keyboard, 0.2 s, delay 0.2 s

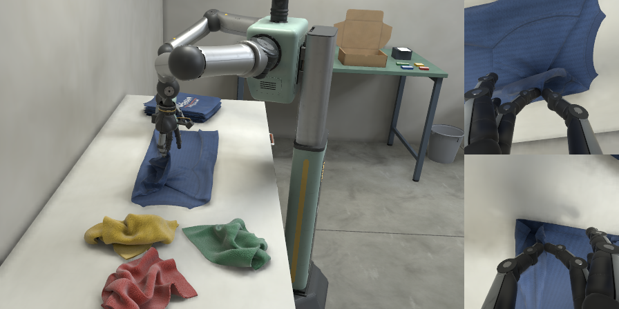R -263 766 2037, 1 100 0, 97 -1 23, 0, tips 0 -5 145, 23 78 145, 0 11 146, -23 85 142. L -204 696 1546, -5 100 0, -27 -2 -96, 0, tips 0 9 146, 23 -77 146, 0 -9 147, -23 -77 145. Base. Camera 1625, 2 41 91, 100 -5 0

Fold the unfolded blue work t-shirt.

R> d5 f5 q3 L> d18 f16 s1 e1
